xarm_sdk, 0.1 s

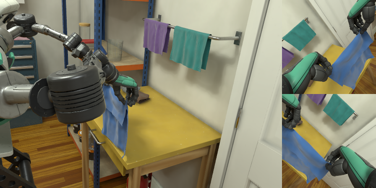R 459 -117 1125, 16 4 -99, 97 18 17, 0, tips 16 44 122, 21 57 125, 4 55 124, -13 52 122, -28 54 110. L 460 91 1126, 17 -7 -98, -91 36 -18, 0, tips 15 -48 121, 21 -56 125, 4 -56 125, -12 -52 121, -28 -54 109. Base. Camera 71 -887 1515, 47 80 -38, 87 -48 7
right.set_servo_cartesian([459.2, -116.6, 1125.5, 170.3, -0.3, 100.5])
right.set_gripper_position(0)
right.move_thumb(15.9, 44.4, 122.0)
right.move_index(21.4, 57.3, 125.3)
right.move_middle(3.8, 55.3, 124.1)
right.move_ring(-12.8, 51.6, 121.9)
right.move_little(-27.7, 53.9, 109.5)
left.set_servo_cartesian([460.3, 90.9, 1126.4, -169.4, -0.1, -111.8])
left.set_gripper_position(0)
left.move_thumb(15.4, -47.8, 120.8)
left.move_index(20.6, -55.7, 124.8)
left.move_middle(3.8, -55.6, 124.6)
left.move_ring(-12.2, -52.4, 121.3)
left.move_little(-27.8, -54.2, 109.1)
base.move(0.0, 0.0, 0.0)

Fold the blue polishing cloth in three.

right.set_servo_cartesian([457.0, -116.9, 1124.6, 171.4, -0.4, 101.0])
right.move_thumb(16.4, 53.7, 118.3)
right.move_index(20.6, 48.1, 122.1)
right.move_middle(4.0, 53.7, 123.3)
right.move_ring(-12.8, 51.6, 122.0)
right.move_little(-27.6, 54.5, 109.5)
left.set_servo_cartesian([458.1, 90.8, 1126.5, -170.5, 0.0, -111.8])
left.set_gripper_position(4)
left.move_thumb(16.7, -54.5, 117.8)
left.move_index(20.5, -48.3, 121.8)
left.move_middle(4.0, -53.6, 123.8)
left.move_ring(-12.2, -52.7, 121.4)
base.move(-0.1, -0.1, 0.0)
